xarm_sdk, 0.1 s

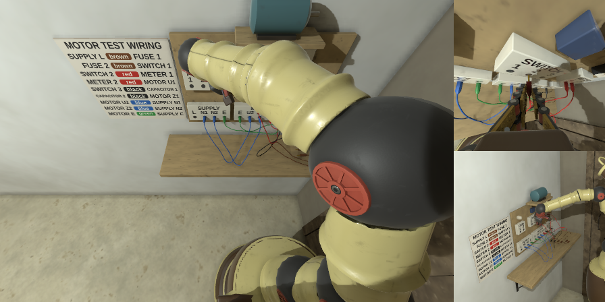R 606 91 329, 43 -57 -70, -2 -79 62, 11. Base. Camera 49 191 742, 59 -3 -81, -4 -100 0
arm.set_servo_cartesian([606.1, 90.8, 328.8, 138.8, -20.6, 15.3])
arm.set_gripper_position(74)
base.move(0.0, 0.0, 0.0)

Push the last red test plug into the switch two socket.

arm.set_servo_cartesian([609.3, 92.4, 330.3, 138.8, -20.7, 15.4])
arm.set_gripper_position(0)
base.move(0.1, 0.0, 0.0)
